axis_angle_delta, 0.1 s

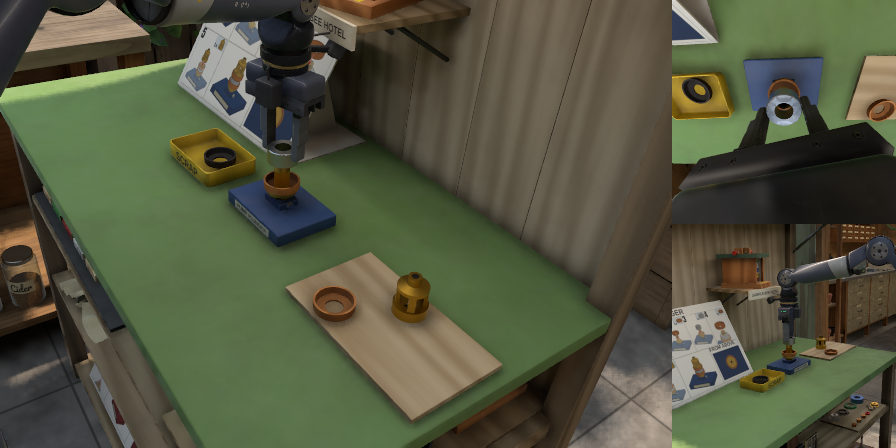R 671 45 985, 0 0 -100, 3 -100 0, 47. Base. Camera 63 -524 1436, 65 49 -58, 64 -77 7

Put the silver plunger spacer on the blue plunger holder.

position: 0.0 0.0 -0.6; rotation: 0.96 -0.15 0.23 0.1; gripper: 3.7
base: 0.0 0.0 0.0
